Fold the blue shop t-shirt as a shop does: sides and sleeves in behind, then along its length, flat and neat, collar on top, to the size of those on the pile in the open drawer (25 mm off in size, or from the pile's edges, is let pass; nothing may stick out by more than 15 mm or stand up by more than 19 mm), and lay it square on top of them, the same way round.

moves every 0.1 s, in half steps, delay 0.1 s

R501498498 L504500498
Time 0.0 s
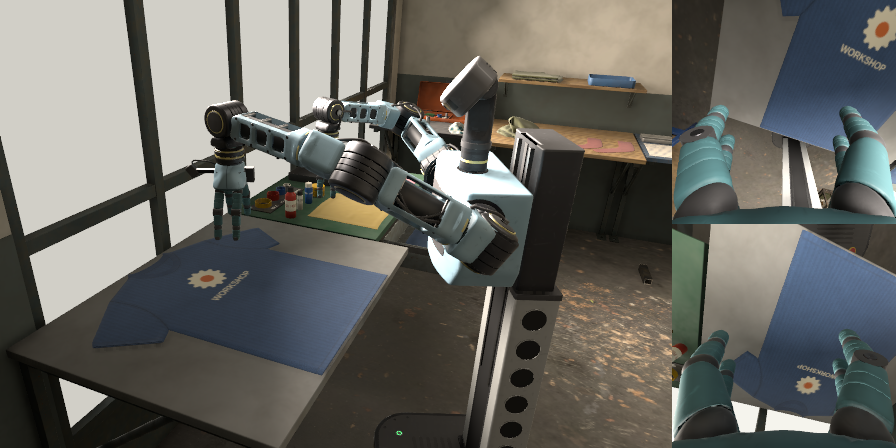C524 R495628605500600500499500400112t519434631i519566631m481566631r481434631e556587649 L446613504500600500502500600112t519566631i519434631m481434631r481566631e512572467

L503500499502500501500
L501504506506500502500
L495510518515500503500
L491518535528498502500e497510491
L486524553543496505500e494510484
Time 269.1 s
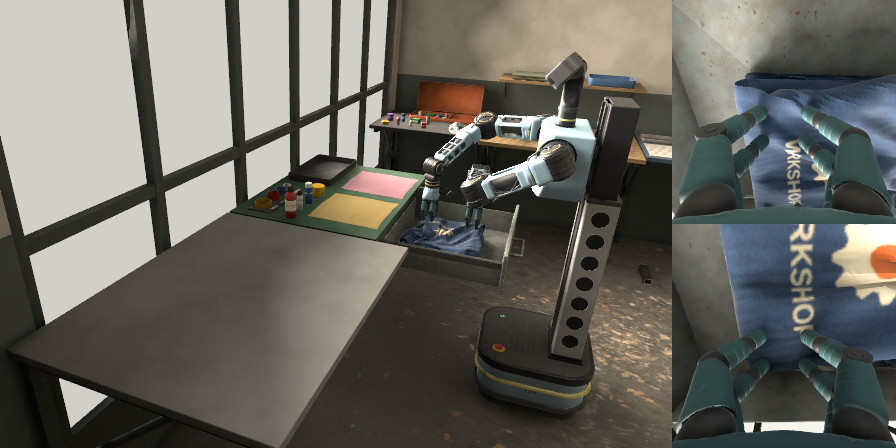C524 R603714759500600500462500407034t519475631i519525631m481525631r481475631e662622792 L646714741500600500462500407034t519525631i519475631m481475631r481525631e626652668

R503516517 L513516513
R504514515 L511514512
R503512514 L511512512
R504510512 L508510510
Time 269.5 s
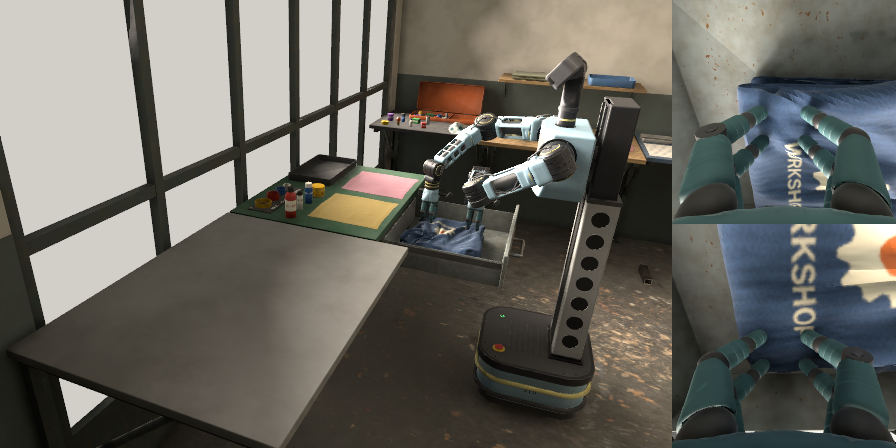C524 R603717762500600500462500407034t519475631i519525631m481525631r481475631e663624792 L648717743501600500462500407034t519525631i519475631m481475631r481525631e628653670

R503508509 L509508508
R503506507 L507506504
hold
Lm500499501
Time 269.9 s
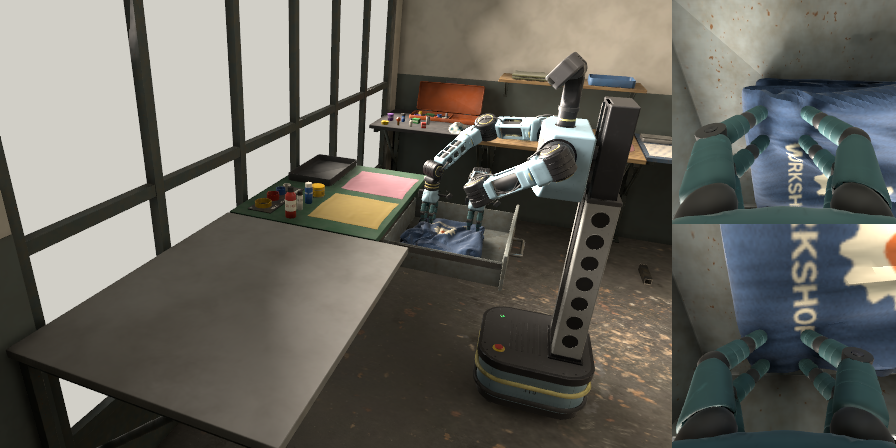C524 R604718763500600500463500407034t519475631i519525631m481525631r481476631e663624793 L649718745500600500462500407034t519525631i519475631m481476631r481525631e629653671

Rr500499500
Lm500498501
Rt500500499m500500499
hold
Li500499500r500499499
R500502500i500499500m500499500 L501504498m500498500
Rr500498500
R501504498
Rt500499501 Lm500497500
Rr500498501 L501504498
Lr500500501
R502504501 Li500498501m500497501
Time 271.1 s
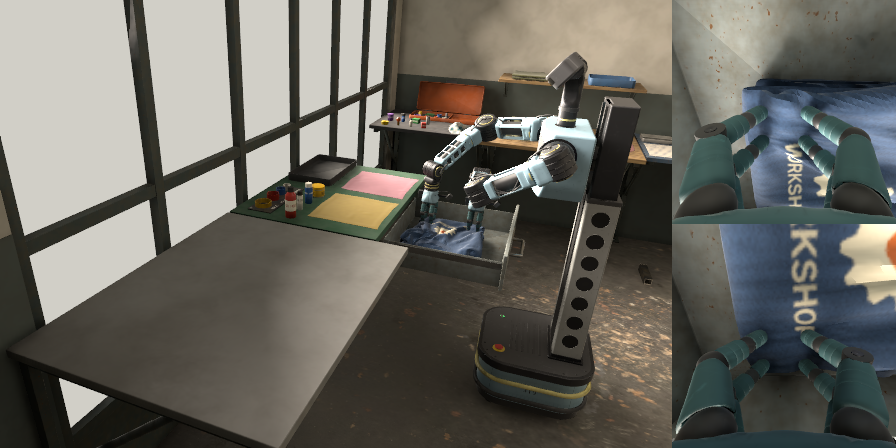C524 R604718763500600500462500407034t519475631i519525631m481525631r481475631e663625793 L649718745500600500462500407034t519525631i519475631m481475631r481525631e629654671

L500504500
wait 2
L501506498
R502506501
Ri500499501m500500501 Lt500500499
Rt500499501
R503504499501500498500
hold
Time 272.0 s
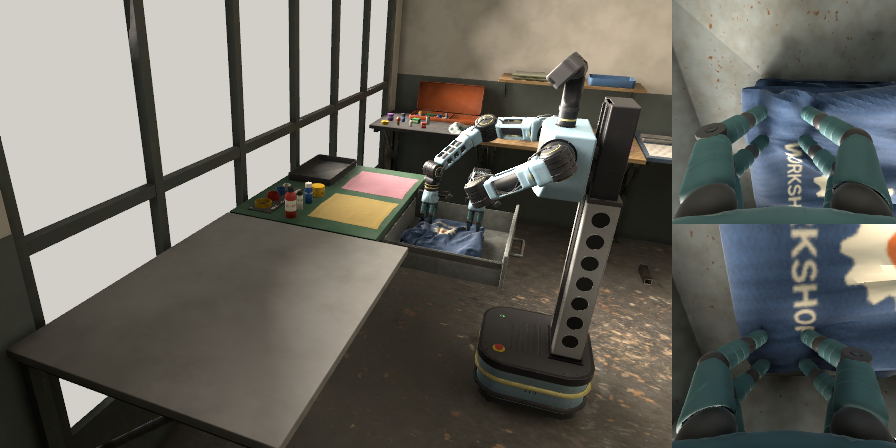C524 R604718763500600500462500407034t519475632i519525632m481525632r481475631e663625792 L649718745500600500462501407034t519525630i519475631m481475631r481525631e629654671

Ri500499500 Lt500500501
Lm500497501
hold
Ri500499499m500500499 Li500498500r500500499
Rt500498499
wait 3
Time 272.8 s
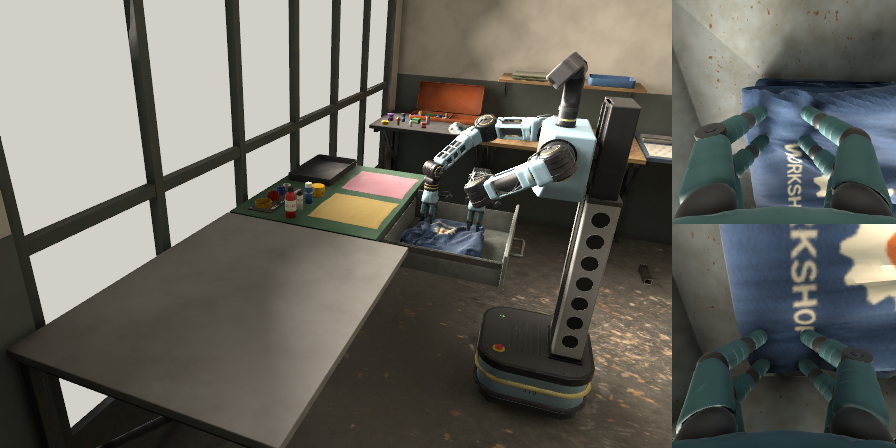C524 R604718763500600500462500407034t519474630i519525631m481525631r481475631e663625792 L649718745501600500462501407034t519525631i519475631m481475631r481525630e629654671

hold
Rr500499500 Lr500501501
Rt500502500i500495499m500495499r500506499
Rt500506499i500490498m500490498r500511497
Rt500506499i500490498
hold
Rt500502500i500497500m500498500r500503500 L501504498
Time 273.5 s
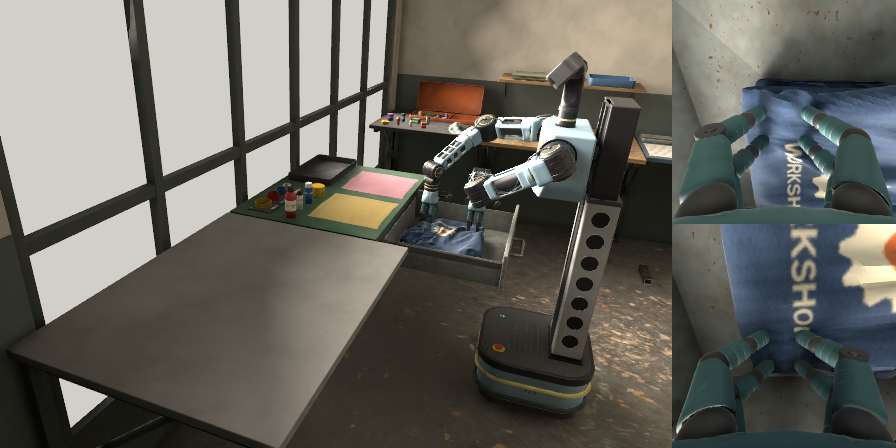C524 R604719763500600500462500407022t519479630i519517629m481517629r481483629e663625792 L649718745501600500462500407034t519525631i519475631m481475631r481525631e629654671

R501502498i500500501m500500501r500500501
Rt500500501i500501501m500501501r500499501 Lm500496501
Ri500501501m500501501r500499501
Rr500499501 Li500499501
Ri500501501m500501501
Rr500499501
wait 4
Lt500500501
hold
Li500499500
Rm500501500
hold
hold
Lt500500499
hold
hold
Lr500500501
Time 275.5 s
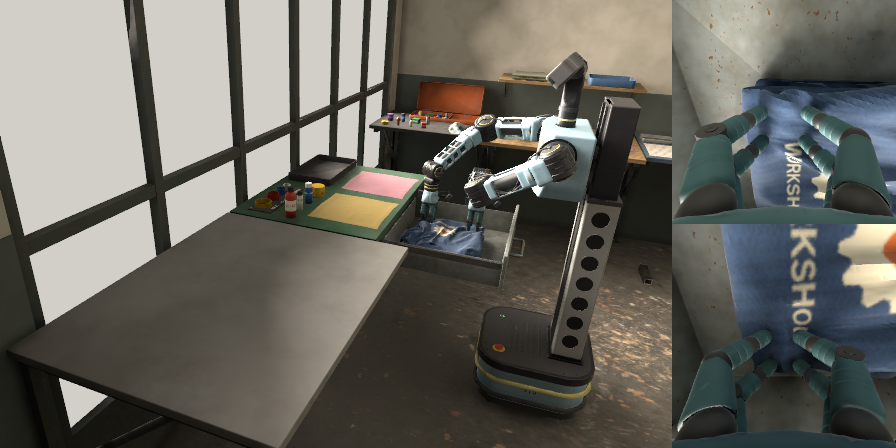C524 R604719763501600500462501407021t519480631i519517630m481518630r481484630e663625792 L649718745500600500462500407034t519525631i519475631m481475631r481525631e629654671

hold
hold
hold
Li500498500r500500499
hold
hold
Lt500500501i500499500
hold
Lr500501500
hold
hold
hold
hold
Lr500500501
Lt500501500i500499501
hold
hold
Lt500500499r500501500
hold
hold
hold
hold
Lt500500501i500499500
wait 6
Lm500496500
hold
hold
hold
hold
Lm500497501
hold
hold
Lr500501499
hold
hold
Lm500498501r500501500
hold
Lt500501500r500501501
hold
hold
Lr500500501
hold
hold
hold
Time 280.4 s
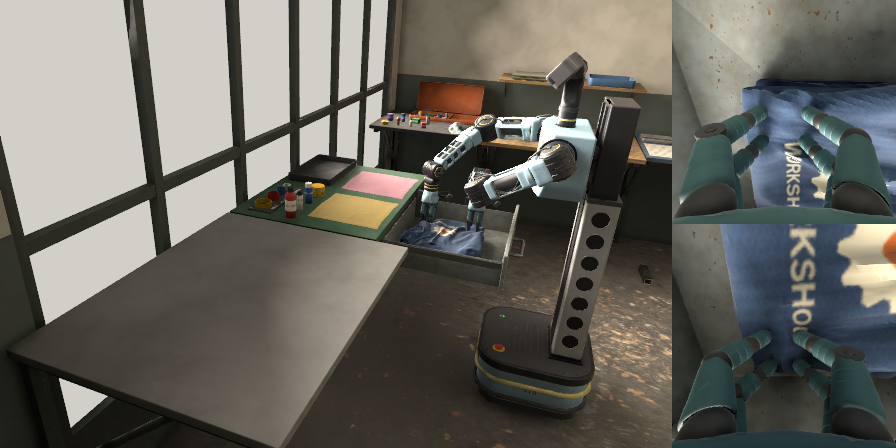C524 R604719763501600500462501407021t519480631i519517630m481518630r481484630e663625792 L649718745501600500462500407034t519525631i519475631m481475631r481525631e629654671

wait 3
Lt500500501
L501504498
L499496497501500503500m500498501
L499484494
L497472491501500506500r500501500
L495464487503500507500
L491458482503500507500t500500499i500501500m500500499r500500499
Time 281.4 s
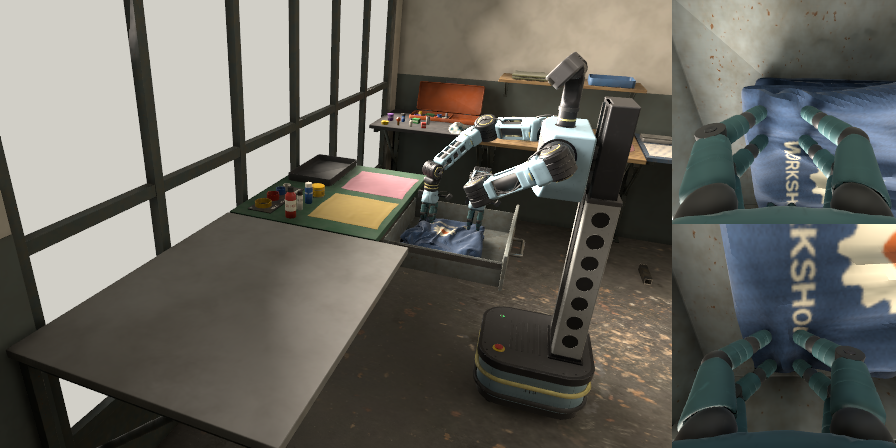C524 R604719763501600500462500407021t519480631i519517630m481518630r481484630e663625792 L649716744499600501462500407035t519525632i519474631m481474632r481525632e627653670

L488454475503500507500i500501500m500501499
L481452468503500509500
L475452459503500509500m500501500
L465454452503500509500
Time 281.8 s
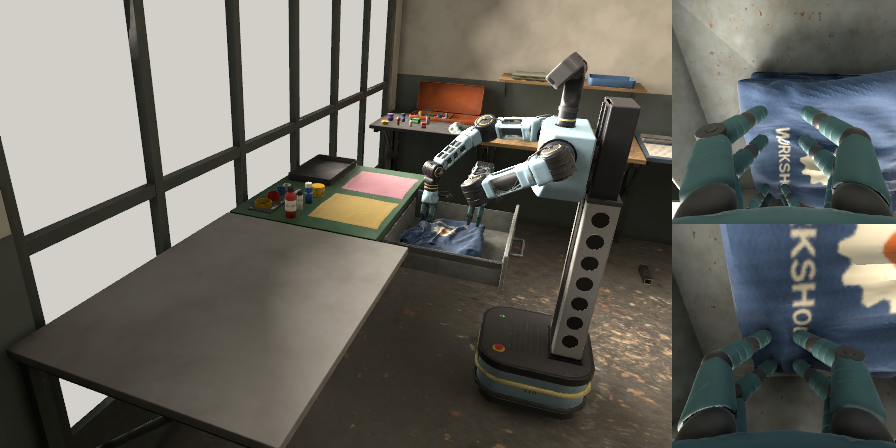C524 R604719763501600500462500407021t519480631i519517630m481518630r481484630e663625792 L646709740494600503462500407034t519525631i519475631m481474631r481525631e623650666

R499500497 L458456445503500509500
L448458441502500511500
L442460436502500511500
L431464434504500512500
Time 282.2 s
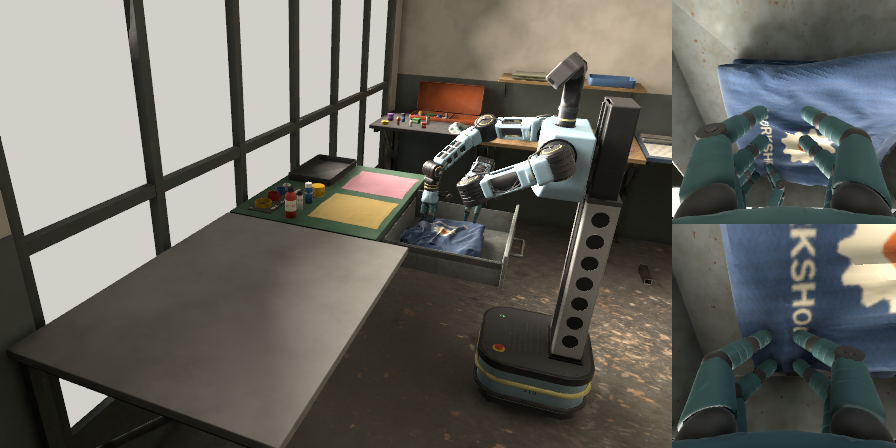C524 R604719763501600500462500407021t519480631i519517630m481518630r481484630e663625792 L639702732489599505462500407034t519525631i519475631m481475631r481525631e617648657

L422468433504500512500
L413474436504500512500
R502500497 L406478439504500512500
L400484447504500512500
